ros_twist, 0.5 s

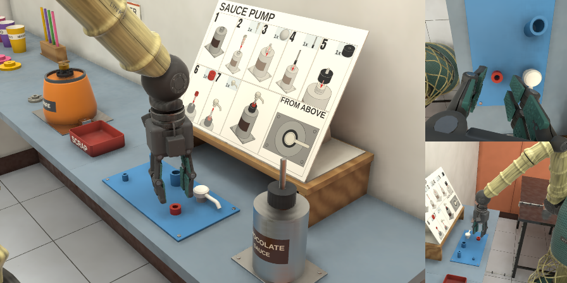R 596 -321 68, 1 -1 -100, 49 -87 1, 42. Camera -241 -538 599, 88 14 -45, 15 -99 -2

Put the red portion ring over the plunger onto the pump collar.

twist: {linear: {x: 0.004, y: -0.003, z: -0.050}, angular: {x: 0.01, y: -0.01, z: -0.02}}
gripper: {position: 0.042}
